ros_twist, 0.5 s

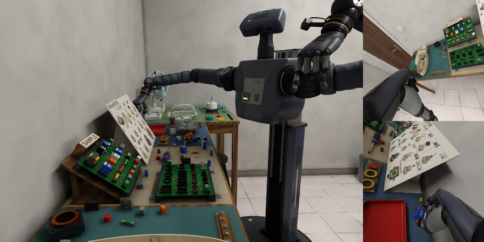R 433 -630 116, 0 -1 -100, 89 46 -1, 8, tips 15 29 124, 16 61 126, 6 44 67, -10 40 59, -21 40 53. L 315 406 344, 0 0 -100, -100 0 0, 72, tips 15 12 123, 15 -106 124, 6 -44 75, -10 -40 66, -22 -39 60. Base. Camera 906 815 401, -45 -87 -21, -88 47 -3

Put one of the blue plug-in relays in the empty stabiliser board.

right_twist: {linear: {x: -0.042, y: 0.237, z: 0.029}, angular: {x: 0.00, y: 0.00, z: 0.19}}
right_gripper: {position: 0.000}
right_thumb: {thumb_x: 0.000, thumb_y: -0.003, thumb_z: 0.000}
right_index: {index_x: -0.001, index_y: 0.002, index_z: 0.001}
right_middle: {middle_x: 0.000, middle_y: 0.002, middle_z: -0.005}
right_ring: {ring_x: -0.001, ring_y: 0.002, ring_z: -0.004}
right_little: {little_x: -0.001, little_y: 0.002, little_z: -0.001}
left_twist: {linear: {x: 0.000, y: 0.000, z: 0.000}, angular: {x: 0.00, y: 0.00, z: 0.00}}
left_gripper: {position: 0.072}
left_thumb: {thumb_x: 0.000, thumb_y: 0.000, thumb_z: 0.000}
left_index: {index_x: 0.000, index_y: 0.000, index_z: 0.000}
left_middle: {middle_x: 0.000, middle_y: 0.000, middle_z: 0.000}
left_ring: {ring_x: 0.000, ring_y: 0.000, ring_z: 0.000}
left_little: {little_x: 0.000, little_y: 0.000, little_z: 0.000}
cmd_vel: {linear: {x: 0.000, y: 0.000}, angular: {z: 0.000}}
